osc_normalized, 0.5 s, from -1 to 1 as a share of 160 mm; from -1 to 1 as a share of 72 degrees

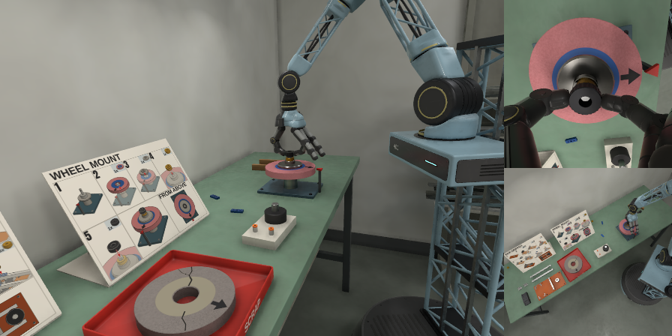R 500 -256 148, 0 0 -100, -79 61 0, 37, tips 0 -35 161, 30 120 161, 0 26 159, -30 121 160. Camera 636 943 439, 2 -96 -27, -100 0 -6

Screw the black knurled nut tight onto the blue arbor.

[0.013, 0.007, -0.004, -0.004, -0.002, -0.734, 0.72, 0.000, 0.022, -0.035, 0.000, -0.074, 0.047, 0.000, -0.033, -0.013, 0.000, -0.074, 0.047]
